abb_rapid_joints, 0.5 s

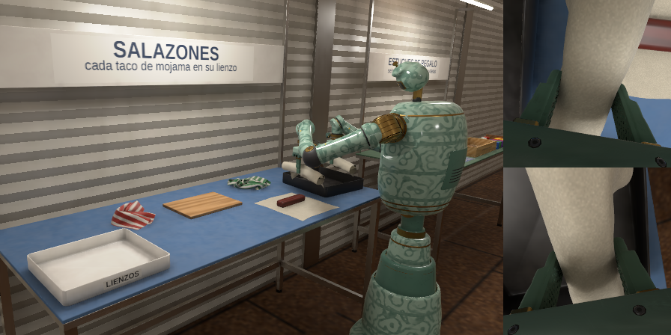R joints 57 7 -39 82 145 165 155, 512 -92 138, 0 0 -100, -11 -99 0, 50. L joints 60 35 -52 97 116 -139 -85, 488 214 139, 1 0 -100, 10 100 0, 50. Torso joints 403. Base. Camera -805 1794 643, 70 -67 -24, -68 -73 2
T_ROB_R: MoveAbsJ [56.6,6.9,-39.3,81.7,144.6,164.7,154.6], vmax, fine, tool0;
T_ROB_R: g_MoveTo 50.0;
T_ROB_L: MoveAbsJ [60.4,35.0,-51.6,96.6,116.2,-138.8,-84.9], vmax, fine, tool0;
T_ROB_L: g_MoveTo 49.9;
Set_torso [403.3];
Set_base [0.0,0.0,0.0];

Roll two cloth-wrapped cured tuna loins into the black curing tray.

T_ROB_R: MoveAbsJ [53.8,-3.8,-29.8,69.1,139.5,150.6,156.5], vmax, fine, tool0;
T_ROB_R: g_MoveTo 46.0;
T_ROB_L: MoveAbsJ [60.6,35.0,-51.8,96.8,116.5,-138.9,-84.5], vmax, fine, tool0;
T_ROB_L: g_MoveTo 46.0;
